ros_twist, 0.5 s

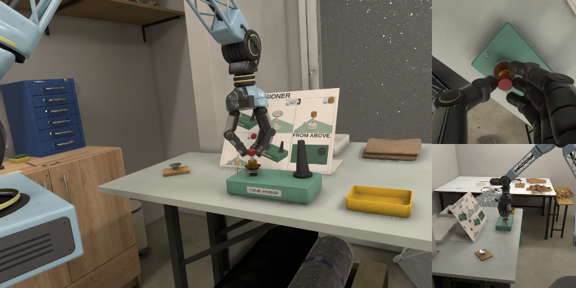R 698 1 132, 1 0 -100, 81 -59 1, 22, tips 0 -22 175, 30 15 176, 0 24 179, -30 16 176. Camera 43 -577 321, 66 73 -19, 72 -68 -10

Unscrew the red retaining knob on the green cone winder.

twist: {linear: {x: -0.002, y: -0.002, z: 0.000}, angular: {x: -0.02, y: 0.02, z: 1.75}}
gripper: {position: 0.007}
thumb: {thumb_x: 0.000, thumb_y: -0.002, thumb_z: 0.002}
index: {index_x: 0.000, index_y: 0.000, index_z: 0.000}
middle: {middle_x: 0.000, middle_y: 0.000, middle_z: 0.000}
ring: {ring_x: 0.000, ring_y: 0.000, ring_z: 0.000}
